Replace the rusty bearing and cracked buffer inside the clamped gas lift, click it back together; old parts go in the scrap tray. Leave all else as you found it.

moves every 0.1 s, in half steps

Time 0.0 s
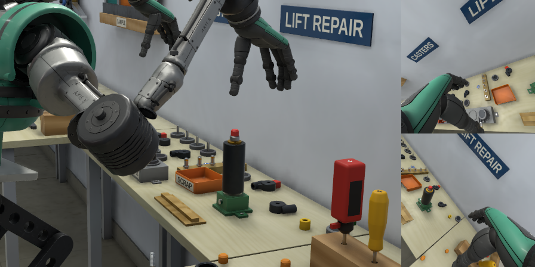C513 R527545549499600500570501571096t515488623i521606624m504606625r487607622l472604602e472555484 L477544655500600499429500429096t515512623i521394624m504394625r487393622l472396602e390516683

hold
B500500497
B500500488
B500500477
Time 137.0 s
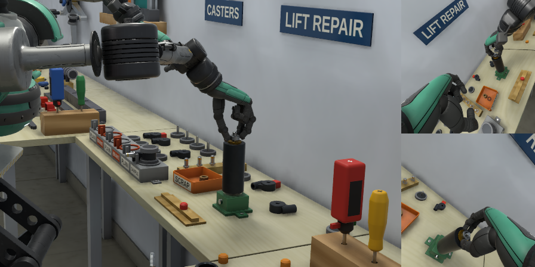C513 R522585616508600502590492542020t514530625i524565625m506566626r490543555l478542551e473529522 L474559665504599489401505509021t517479607i517428607m507457574r490460566l479461559e365510689

R500498500i500503500r500499502
R500484500499500506500m500501500r500498506l501498505
R500472500499502508500r500499504l501499504
R500478500r500498507l501499506
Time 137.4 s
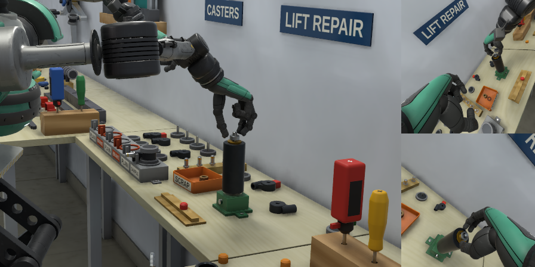C513 R522582616505600502591495542027t515526625i524568625m506568626r490541560l479540555e472528523 L474559665504599489401505509021t517479607i517428607m506457574r490460566l479461559e365510689

R502492499500500503500l500499504
Rr500499504l500499504
R500500500
Rr500500501
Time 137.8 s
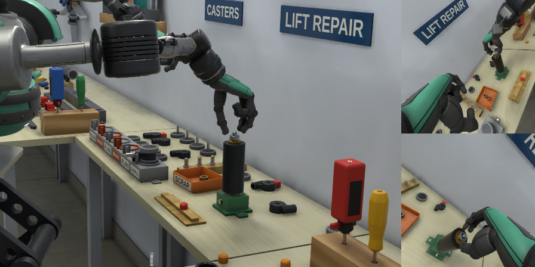C513 R522581616503600501591496542027t515526625i524568625m506568626r490540566l478539560e472528523 L474559665504599489401505509021t517479607i517428607m506457574r490460566l479461559e365510689

hold
hold
R500500500
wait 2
R500500500t500506500i500495500m500494500
hold
Rt500506500i500495500m500494500
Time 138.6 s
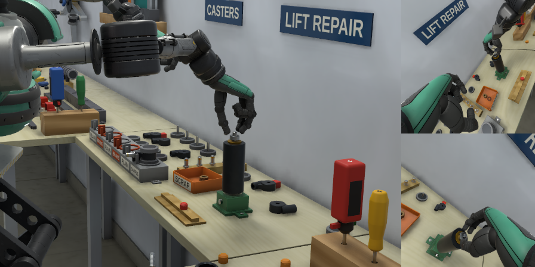C513 R522581616503600501591496542017t515531625i524563625m506563626r490540566l478539560e472528523 L474559665504599489401505509021t517479607i517428607m507457574r490460566l479461559e365510689

Rt500505500i500495500m500494500
Rt500501500i500499500m500498500
Rt501511496i499494498m500494497r500500499l501500499
Rt500502500i500497500m500499500r500500501l501500500
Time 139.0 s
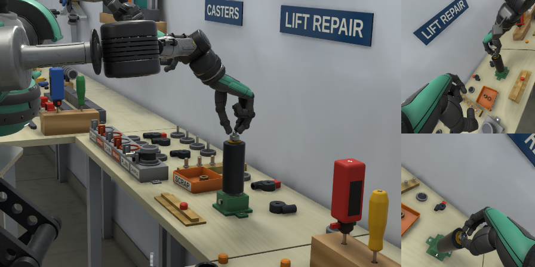C513 R522581616503600501591496542005t516538623i523559625m506557624r490540565l479539559e472528523 L474559665504599489401505509021t517479607i517428607m506457574r490460566l479461559e365510689

Rt500508498i500496499m500495498r500500499l500500499
Rt501515495i499493498m499492497r500500498l500500498
Rt499497501i500501501m500501501r499500500l500500501
R498504501m500503501r500500501l500500501
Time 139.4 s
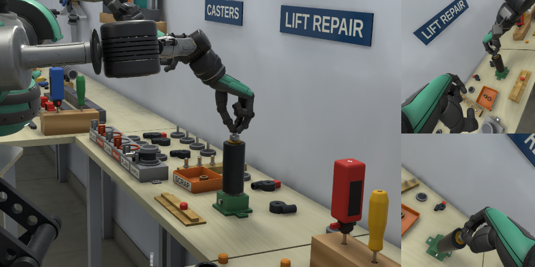C513 R522581616503600501591496542000t516542622i523556625m506556625r490540565l479539559e472528523 L474559665504599489401505509021t517479607i517428607m506457574r490460566l479461559e365510689

R498516501t499489503i501503501r500500502
R500524500t499493502
R499528498t500498500
R496534498
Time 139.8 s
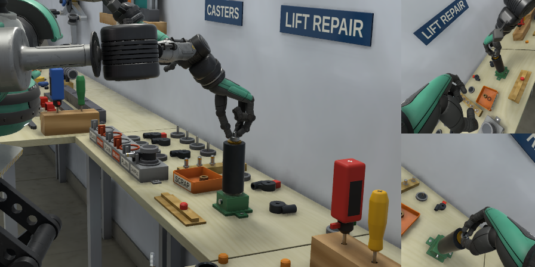C513 R522584616505600502591495542009t515533625i524558625m506558623r490540566l479539560e473529523 L474559665504599489401505509021t517479607i517428607m506457574r490460566l479461559e365509689

R496542498t500501500m500501502
R497544500t500503500m500503503
Rt501509498i499497499m500500502r500500499l500500499
Rr500500498l500500498
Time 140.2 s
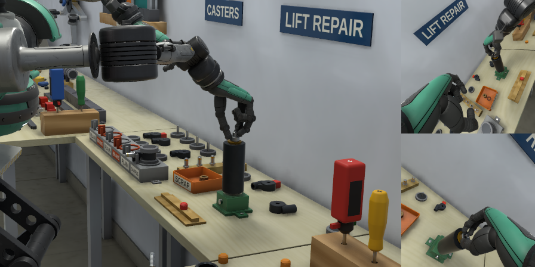C513 R522584616506600502591494542011t515532625i524557625m506558621r490540566l478539559e473530523 L473559664504599489401505509021t517479607i517428607m506457574r490460566l479461559e365509689

R498542497r500500497
R498530497l501501498e500504500
R498512497r500501498e500496500
R499494498e499490498
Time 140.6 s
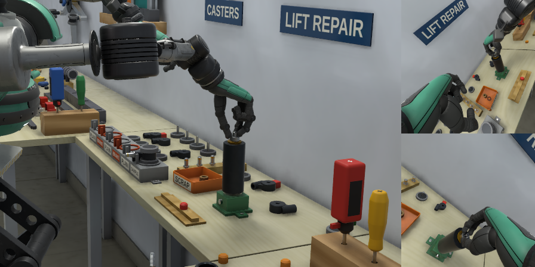C513 R522583616504600502591495542008t516535624i523557625m506559623r490540563l479540557e472529523 L474559665504599489401505509021t517479607i517428607m506457574r490460566l479461559e365509689

R499478498m500499501
R502474499t500506498
R500482500t500506498i500498499m500498499r500500498l500500499
Rt499494501i501503501m500500501r500500502l500500502
